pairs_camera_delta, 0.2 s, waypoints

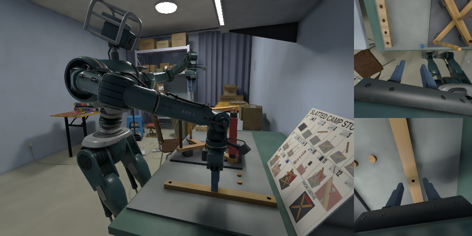R 127 213 564, 1 98 20, -31 19 -93, 50. L 100 -189 1136, 3 98 20, -53 18 -83, 41. Base. Camera 375, -3 -98 -19

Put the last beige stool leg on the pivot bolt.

R: position x=+0 y=+2 z=-1 rotation rx=-0.1 ry=-0.1 rz=+0.0 | L: position x=+0 y=+0 z=+0 | base forward=+0 left=+0 turn_left=+0.0
